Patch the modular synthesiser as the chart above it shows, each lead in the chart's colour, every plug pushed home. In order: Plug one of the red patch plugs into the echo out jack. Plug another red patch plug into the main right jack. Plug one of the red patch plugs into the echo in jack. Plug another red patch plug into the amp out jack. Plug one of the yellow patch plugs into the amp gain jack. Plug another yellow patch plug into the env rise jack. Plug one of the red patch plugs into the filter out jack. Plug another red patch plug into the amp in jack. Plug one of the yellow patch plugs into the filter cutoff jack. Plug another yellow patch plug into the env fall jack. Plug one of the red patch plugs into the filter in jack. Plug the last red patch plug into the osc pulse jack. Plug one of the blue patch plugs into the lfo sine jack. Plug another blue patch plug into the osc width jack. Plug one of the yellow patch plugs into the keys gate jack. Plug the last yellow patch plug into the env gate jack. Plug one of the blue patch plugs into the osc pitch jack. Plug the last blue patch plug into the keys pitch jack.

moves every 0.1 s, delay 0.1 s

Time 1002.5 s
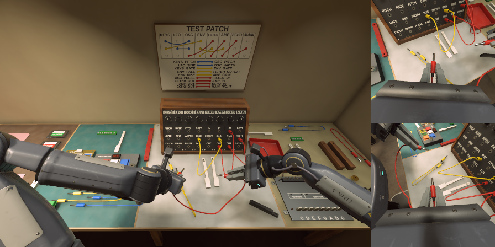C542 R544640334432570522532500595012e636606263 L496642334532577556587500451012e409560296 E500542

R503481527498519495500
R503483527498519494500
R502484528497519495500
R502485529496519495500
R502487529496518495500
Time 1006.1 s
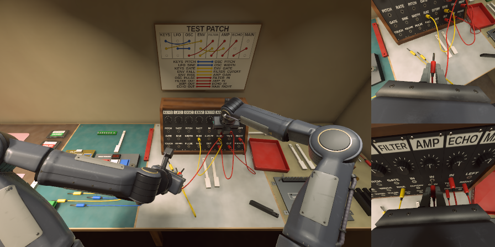C542 R548649399500592538600499500012e593578314 L496642334532577556587500451012e409560296 E500542

R500509517
R500509517
R500508513
R501504508
R501502504
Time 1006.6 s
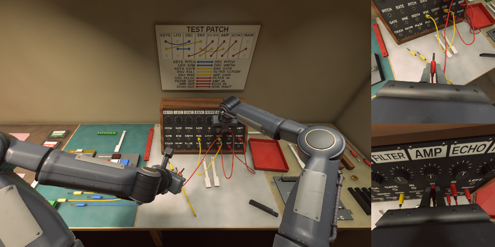C542 R548652405501593536600499500012e590583320 L496642334532576556587500451012e409560297 E500542

R501500500
R501499499
R501499499
hold
hold
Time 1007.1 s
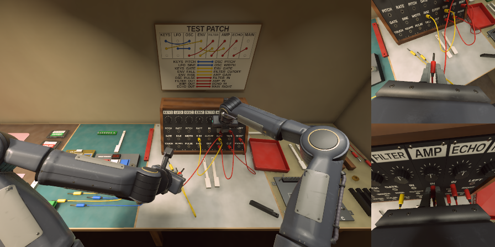C542 R548652403500593537600499500012e591582318 L496642334532577556587500451012e409560296 E500542

R501499500501500500512
hold
hold
R500499499
R499497497 L501499501
R500485492 L508496511498497501500
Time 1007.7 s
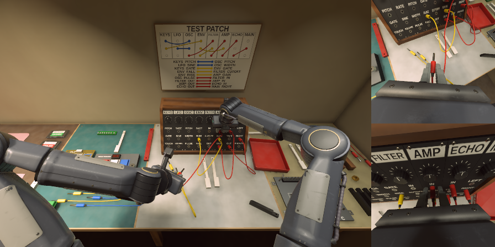C542 R548652403500592538600499500024e591582317 L496642334532577556587500451012e409560296 E500542

R504472485 L516493522497494501500
R512467475501498500500 L523490532495492501500e524509528
R522471467502497500500 L526490538495491501500e527513531
R530479463503496501500 L528489541494490500500e528514530
R535489463504496501500 L527489540494491498500e527515526
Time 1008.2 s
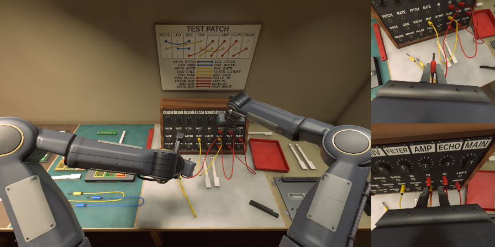C542 R553640394500592540600499502024e598572307 L505639347524581554592499460012e418563306 E500542

R537494463504496500500 L526488541493491498500e527516525
R538494462504495500500 L525488542492492499500
R537494462504495501500e521487449 L525487542492492501500
R538494462504496501500 L524487543491492502500
R537495463504496500500 L524487542491491503500
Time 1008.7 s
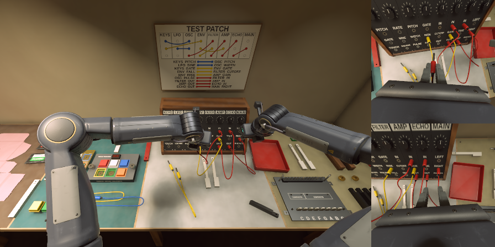C542 R572635375495588547599500511024e611562281 L519634369517588545597493476012e434571319 E500542

R536495465504496500500 L522488542492491503500
R529496470503496500500 L521492538494491503500
R522496478502497501500 L520496534495491503500
R514497485 L516508524498491503500
R508499492 L511526506501492503500
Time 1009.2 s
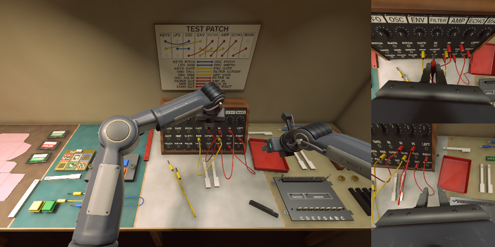C542 R588633359491585552598500517024e614557258 L531629389506594533600496491012e462581326 E500542

R500499497 L505540489504495502500
L501545480504497501500
L499546476504498500500
L499546476
L499544483
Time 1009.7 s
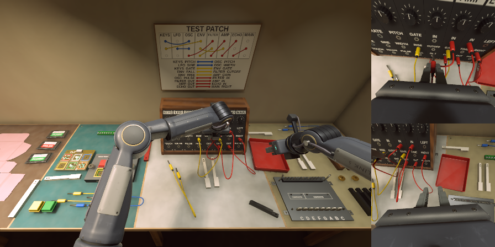C542 R590633357491585552598500518024e614558255 L534649385500593537600500500012e465586328 E500542

L499536497
L499523506e503518505
hold
L499501500
L499498499
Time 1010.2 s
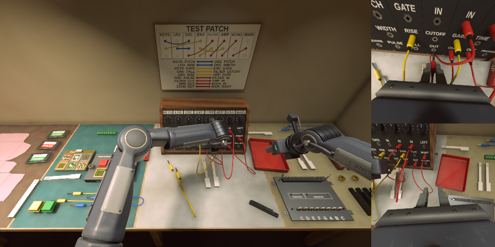C542 R590633357491585552598500518024e614558255 L534665383500593537600500501012e464593330 E500542

hold
hold
hold
hold
R499499498
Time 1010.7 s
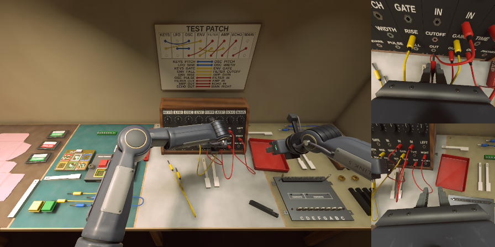C542 R590633357491585552598500518024e614558255 L534665383500593537600500501012e464593330 E500542

hold
hold
hold
L498502503
L498504508
L498505510500500501500
